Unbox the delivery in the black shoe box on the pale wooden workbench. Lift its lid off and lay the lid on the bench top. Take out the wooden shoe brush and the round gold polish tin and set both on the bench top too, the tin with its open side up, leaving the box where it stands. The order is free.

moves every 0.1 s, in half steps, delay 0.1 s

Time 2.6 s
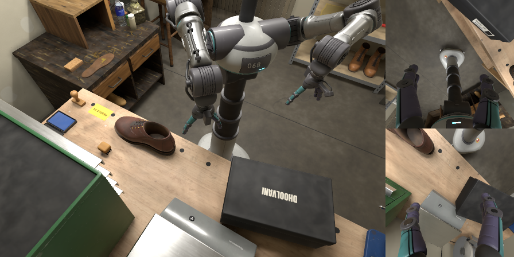C555 R511630341500600500597500525083t500450596i508549597m492549597e500578395 L588633369500600500403500475083t500550596i508451597m492451597e626591410

hold
R510504498493494505500t500504500i500496500m500496500 L493510498494496507500t500496500i500504500m500504500
R525512497486484514500t500507500i500493500m500493500 L482528496485488516500t500493500i500507500m500507500
R535516495479478519500t500510500i500490500m500490500 L476538494478484521500t500490500i500510500m500510500
R537516495477476519500t500510500i500490500m500490500 L476540492476484522500t500489500i500510500m500510500
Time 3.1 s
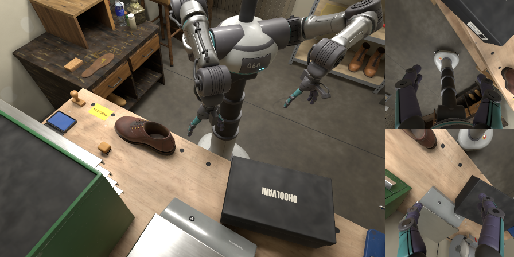C555 R514632340493600493594509533077t500456596i508543597m492543597e502577396 L586637368492599492405490469077t500545596i508456597m492456597e628592411

R537518495478476521500t500509500i500490500m500490500 L474542493477484524500t500491500i500511500m500511500
R537518495480476520500t500507500i500496500m500496500 L474542493477484524500t500493500i500511500m500511500
R537518495479476519500i500496500m500496500 L474542493477484524500t500495500i500511500m500511500
R537518495477478519500t500500501i500496500m500496500 L474542493477484524500t500495500i500506500m500506500
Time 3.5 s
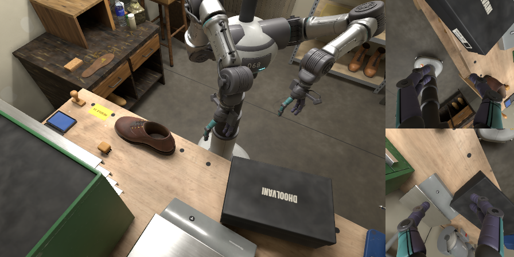C555 R522636339482595474584529546057t500466597i508534597m492534597e511575398 L580647366477593473413468462054t500534596i508469597m492469597e632595412

R535518495477478519500t500516499i500483498m500483498 L473540491476482522500t500494500i500504500m500504500
R535518495479476519500t500498499i500499499m500499499 L473540491476482522500t500493500i500504500m500504500
R535518495479476519500t500499499i500503500m500503500 L474542493477484524500t500498500i500505499m500505499e497522480
R535518495478478521500e559512516 L473544495477486524500t500482496i500518496m500518496e510552470
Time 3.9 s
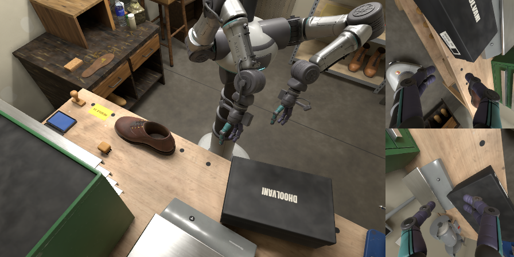C555 R530640337475585454569549554044t500471597i508526596m492526596e523575401 L574656364467582453426447459041t500527596i508475597m492475597e631595410

R537518495478478521500e554516514 L474542493477484524500t500500499i500501500m500501500
R536518493479476519500e554520514 L473540491475482524500t500501500i500496501m500496501
R534518494479476519500e557522515 L472540489475482524500t500503501i500495501m500495501
R535518495478476521500e540520504 L472540489475484524500t500501500i500496500m500496500
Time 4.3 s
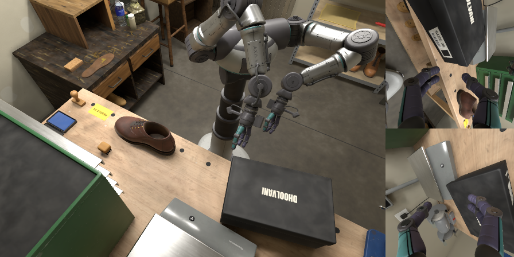C555 R538644335472572436550567555052t500468596i508531597m492531597e536579404 L568665362460566436442428462033t500524596i508479597m492479597e633611403

R535518495478476521500e520516490 L473540491475484524500
R534518494477478519500e510516481 L471540492477484524500t500501500
R534518494477476519500e509518478 L471542492476484522500
R536518493477476519500e510522475 L471542492476484522500
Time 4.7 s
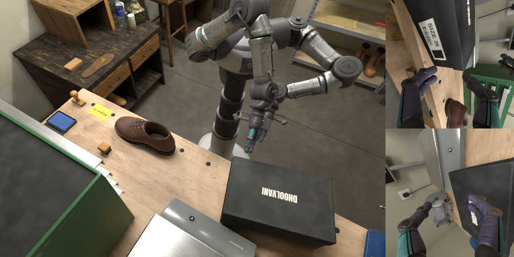C555 R545648334475556421529582549052t500468596i508531597m492531597e542583403 L561674360459545421461413470036t500524596i508477597m492477597e631633399

R536518493477476519500e509524473 L471542492477484524500
R536518493479476519500e508526471 L471542492475482524500
R526512495483482513500e505520479 L471542492474482523500
R510504498e503508490 L471542492476484522500
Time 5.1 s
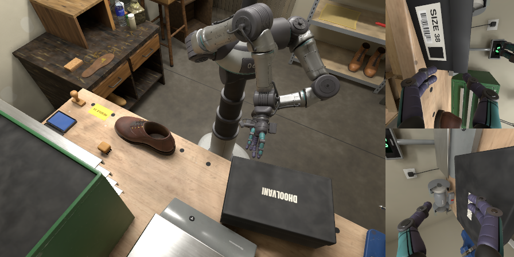C555 R553652332483539410509592538052t500468596i508531597m492531597e544588397 L555684358465523409481403483036t500524596i508477597m492477597e624652400

R501500502499498503500 L471542492476484522500
L472542493476484522500
L479530495483490517500
L490512497
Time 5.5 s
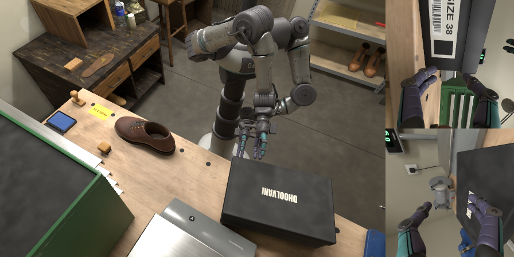C555 R554652332485537408506593537052t500468596i508531597m492531597e545589396 L549693356474501404499400499036t500524596i508477597m492477597e611666405

hold
hold
L495500474
L488500451
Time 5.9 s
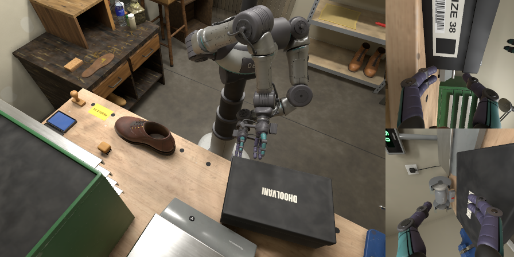C555 R554652332485537409506593537052t500468596i508531597m492531597e545589396 L548693355474499403500400501036t500524596i508477597m492477597e608668406

L486498452
L488498462500498500500
L489500472500496500500
L488500479500494500500
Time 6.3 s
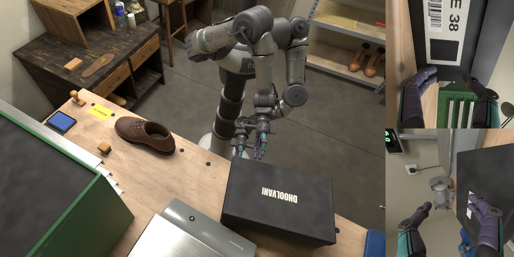C555 R554652332485537409506593537052t500468596i508531597m492531597e545589396 L545693345475499403500400501036t500524596i508477597m492477597e602666403

L486500480500492500500
L486500480500490500500
L489498483500492500500
L492498486500494500500
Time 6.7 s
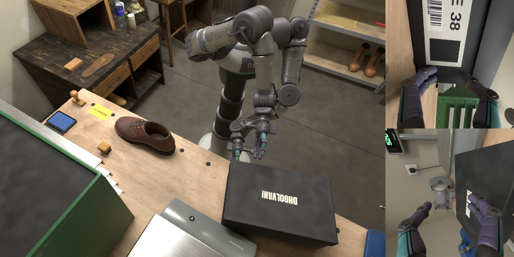C555 R554652332485537409506593537052t500468596i508531597m492531597e545589396 L543694341481499402500400501036t500524596i508477596m492477596e595666403

Lm500500501
L496498491i500500501
Lm500499502
hold
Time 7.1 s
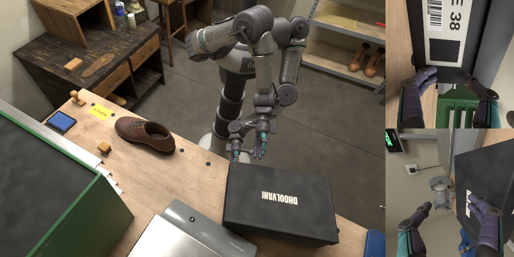C555 R554652332485537409506593537052t500468596i508531597m492531597e545589396 L542693340483500401500400500036t500524596i508477596m492477596e593666404

hold
hold
L500496494t500502500i500498500m500497501
L500494494t500505500i500494500m500493501
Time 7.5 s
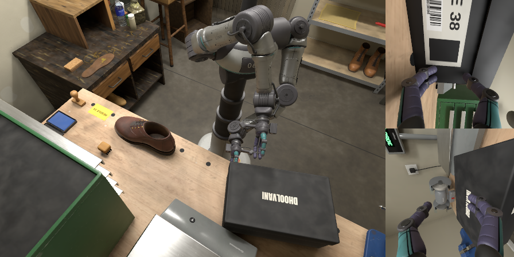C555 R554652332485537409506593537052t500468596i508531597m492531597e544589396 L542693340483500401500400500036t500524596i508476597m492477597e592666404

Lt500506500i500491500m500490500
Lt500506500i500493500m500490500
L500498496t500508500i500495500m500490500
Lt500504500m500491500
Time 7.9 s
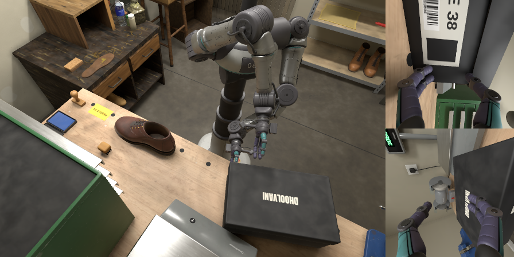C555 R554652332485537409506593537052t500468596i508531597m492531597e545589396 L542693339483499401500400501047t500529596i508470597m492471597e592666403

Lt500502500i500497500
hold
Lt500499500i500498500
Lm500497500
Li500499500m500499500
hold
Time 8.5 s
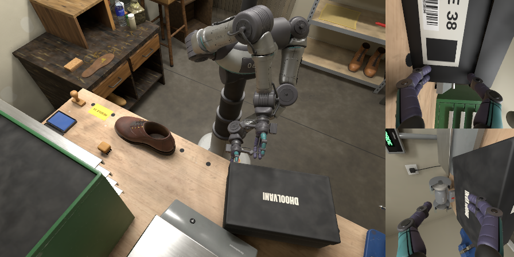C555 R554652332485537409506593537052t500468596i508531597m492531597e545589396 L542693339483499401500400501052t500531596i508468597m492466597e592666403

L501500502m500501500
L503498520t500501500i500500501
R503502501 L511498541i500501500m500503500
R516510509e502508493 L532498552500498500500i500502500m500503500
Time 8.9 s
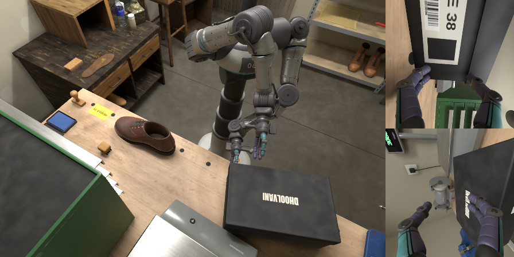C555 R554653332485537409506593537052t500468596i508531597m492531597e545589396 L542692342483499401500400501052t500531596i508468597m492466597e594666403

R530522518e503516486 L553498555500494500500m500503500
R538526522e507522485 L569498553500492500500
R538526522500498500500e509524484 L577498552502492499500
R538528522e508526482 L582498548502490499500
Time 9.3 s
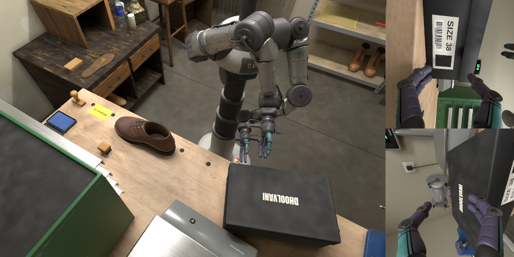C555 R561657336485537409506593537052t500468596i508531597m492531597e546592394 L555692354488500401500400500050t500531596i508469597m492469597e608668405

R537530520e509532479 L586496542503490501500
R534534517500498500500e508538476 L588492535503490501500
R532538511e507544474 L590488528502488499500
R527544505e507550474 L590486524502486499500
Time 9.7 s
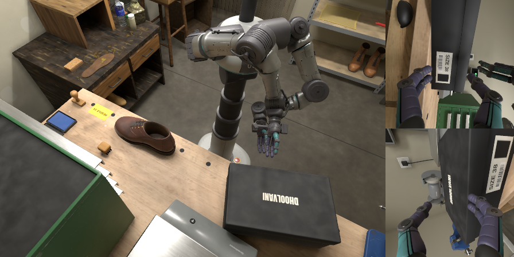C555 R569665340486537408506593537052t500468596i508531597m492531597e547600389 L575691363495502400500400498050t500531596i508469597m492469597e624666411

R521550499e508556476 L591484519503486501500
R519552493e505558479 L592484517503486501500
R515548490e501556480 L592484517502486499500
R508534482e495546481 L592484517502486499500
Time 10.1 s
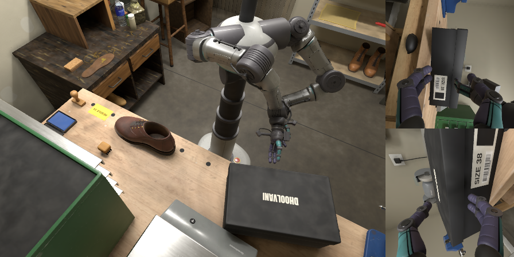C555 R574676339486537408505593537052t500468596i508531597m492531597e549612384 L595688367506504400501400496050t500531596i508469597m492470597e639660418

R503520473e486534480 L585484515502488499500
R499510470e477522479 L552490508500492500500
R496502474e480516482 L516496503
R496500482e488508490
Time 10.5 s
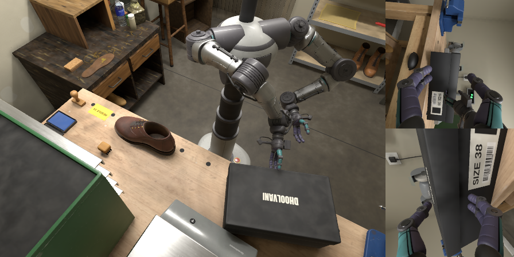C555 R574680334486537408506593537052t500468596i508531597m492531597e546620379 L610685369514505401501400495050t500531596i508469597m492470597e649653427

Re494502496 L498500501
hold
hold
Rt500502500i500499500m500499500
Rt500505500i500496500m500496500
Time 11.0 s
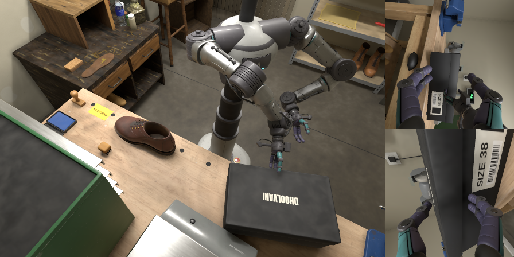C555 R574680332486537408506593537052t500468596i508531597m492531597e545621378 L610685369514505401501400495050t500531596i508469597m492470597e649653427

hold
Ri500495500m500495500
Rt500503500i500495500m500495500
Rt500504500i500495500m500495500
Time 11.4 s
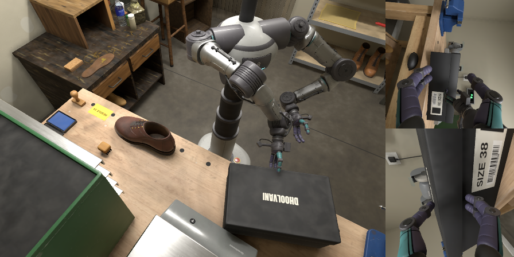C555 R574680332486537408506593537043t500473596i508527597m492527597e545621378 L610685369514505401501400495050t500531596i508469597m492470597e649653427

Rt500505500i500495500m500495500
Rt500505500i500495500m500495500
Rt500505500i500495500m500495500
Rt500501500i500495500m500495500
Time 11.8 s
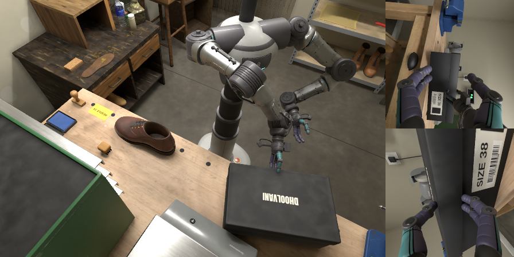C555 R574680332486537408506593537033t500477596i508522597m492521597e545621378 L610685369514505401501400495050t500531596i508469597m492470597e649653427

Rt500506499i500495499m500496499
Rt500509497i500494498m500494498
Ri500494498m500494498
Rt500509498
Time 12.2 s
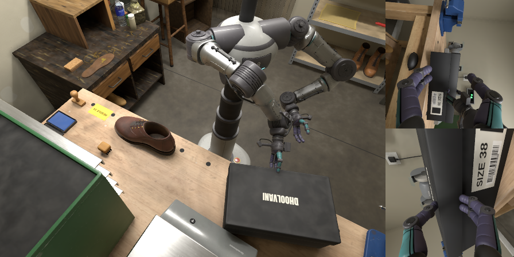C555 R574680332486537408506593537029t500479596i508519596m492519596e545621378 L610685370514505401501400495050t500531596i508469597m492470597e649653427

Rt500510498i500494499m500493499
Rt500511498i500493499
Rt500512497i500492498m500491498
Rt500513497i500491498m500490498
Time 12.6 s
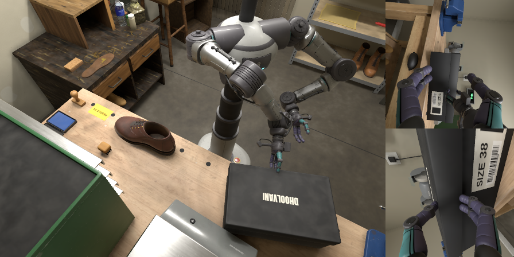C555 R574680332486537408506593537028t500479596i508519597m492519597e545621378 L610685370514505401501400495050t500531596i508469597m492470597e649653427

R498498501t500514495i500489497m500489497
R500494506
R500488513t500516494i500487496m500487496e492492497
R499480515e489490493
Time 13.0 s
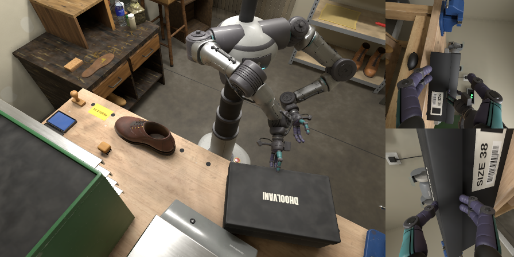C555 R574679333486538408506593537028t500480596i508519597m492519597e545620378 L610685369514505401501400495050t500531596i508469597m492470597e649653427

R500476513t500518494i500485496m500485496e490486495
R501470508t500519493i500485495m500484495
R500464504i500484495
R501458502t500520492i500482494m500482493
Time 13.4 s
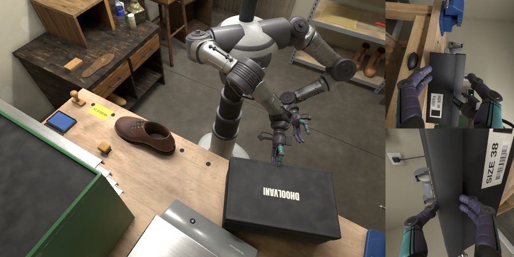C555 R574673335486538408506593537027t500481596i508519597m492519597e542617377 L610685369514505401501400495050t500531596i508469597m492470597e649653427

R500456500t500521491m500481493
R500470500t500522491i500481493m500480493
Rt500523490i500480493m500479492
R500498500t500523489i500479492
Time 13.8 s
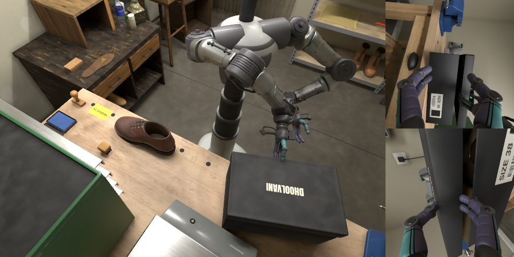C555 R574666335486538408506593537027t500481596i508519597m492519597e541610378 L610685369514505401501400495050t500531596i508469597m492470597e649653427

Rt500524489i500478492m500478491
R500498500t500525488i500477491m500477490 L500498500
R500490500e497494497 L500490500e501492502
R500476500e497480497 L500476500e501478502
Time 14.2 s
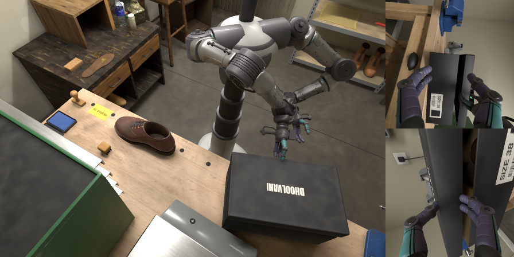C555 R574666335486538408506593537027t500481595i508519597m492519597e541610378 L610685369514505401501400495050t500531596i508469597m492470597e649653427

R498462501e497464499 L498462501e501464502
R498452501e498454501 L498450501e503454501
R501446502e499450503 L501446502e504450500
R501454502e501456502 L501454502e503456501
